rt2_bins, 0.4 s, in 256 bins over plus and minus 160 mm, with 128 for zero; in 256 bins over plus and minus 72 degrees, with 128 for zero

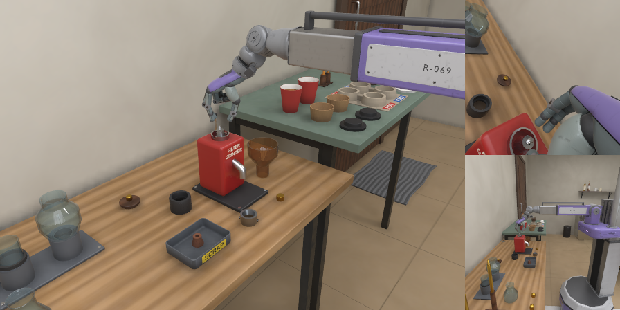R 758 -103 233, 0 0 -100, 96 27 0, 32, tips 15 24 121, 23 71 122, 6 71 123, -8 29 72, -18 31 64. Base. Camera 241 734 620, 45 -77 -46, -87 -49 -3

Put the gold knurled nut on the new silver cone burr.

0 68 120 128 128 127 143 163 128 128 128 128 129 129 128 128 128 128 129 131 129 129 129 128 128 128
